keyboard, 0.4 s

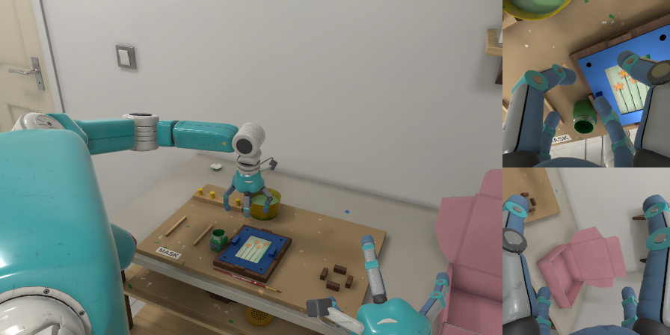R 178 410 417, 22 22 95, 91 -40 -12, 126, tips 0 -73 123, 72 0 123, 0 72 123, -72 0 123. L -3 661 984, -1 100 8, 100 1 -7, 87, tips 0 47 123, 23 0 123, 0 -53 124, -21 0 122. Base. Camera 771, 0 48 88, 100 -1 0

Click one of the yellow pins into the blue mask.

L> a6 w29 k1 q8 x36 thumb 0 -13 0 middle 0 11 0
